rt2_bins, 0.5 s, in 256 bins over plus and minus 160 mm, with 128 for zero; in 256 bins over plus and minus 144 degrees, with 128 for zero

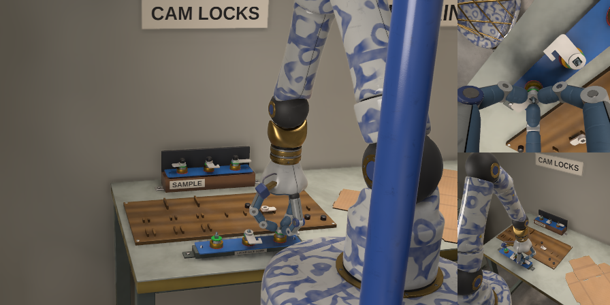R 391 -60 29, 0 0 -100, 100 -9 0, 14, tips 0 -17 132, 13 7 133, -13 7 133. Base. Camera -553 733 621, 77 -54 -33, -56 -83 3

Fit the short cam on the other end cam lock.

0 128 128 130 128 128 128 212 128 126 128 130 129 128 126 129 128 128 128 128
